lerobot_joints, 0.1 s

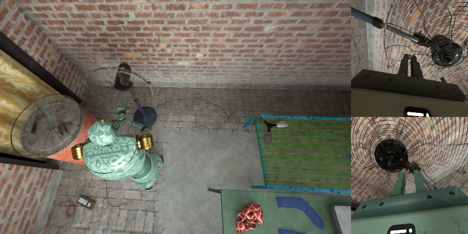R joints 37 -3 -60 74 -34 -82 -43, 597 0 979, 98 -18 -8, -20 -86 -48, 24. L joints 33 21 -69 71 -65 -40 50, 576 77 836, 94 -31 -13, 16 10 98, 9. Torso joints 378. Base. Camera -274 -460 2359, 40 -2 -91, -14 -99 -4
{"right_j1.pos": 37.3, "right_j2.pos": -3.0, "right_j3.pos": -60.2, "right_j4.pos": 74.3, "right_j5.pos": -34.4, "right_j6.pos": -82.0, "right_j7.pos": -43.3, "right_grip.pos": 22, "left_j1.pos": 32.9, "left_j2.pos": 20.7, "left_j3.pos": -68.6, "left_j4.pos": 70.7, "left_j5.pos": -65.5, "left_j6.pos": -39.8, "left_j7.pos": 49.5, "left_grip.pos": 8, "t1.pos": 377.9, "forward.pos": 0.0, "left.pos": 0.0, "turn_left.pos": 0.0}

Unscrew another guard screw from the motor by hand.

{"right_j1.pos": 38.6, "right_j2.pos": -5.2, "right_j3.pos": -61.1, "right_j4.pos": 70.6, "right_j5.pos": -40.8, "right_j6.pos": -80.3, "right_j7.pos": -29.3, "right_grip.pos": 22, "left_j1.pos": 32.3, "left_j2.pos": 20.4, "left_j3.pos": -71.0, "left_j4.pos": 68.7, "left_j5.pos": -66.7, "left_j6.pos": -41.2, "left_j7.pos": 44.0, "left_grip.pos": 0, "t1.pos": 378.9, "forward.pos": 0.0, "left.pos": 0.0, "turn_left.pos": 0.0}
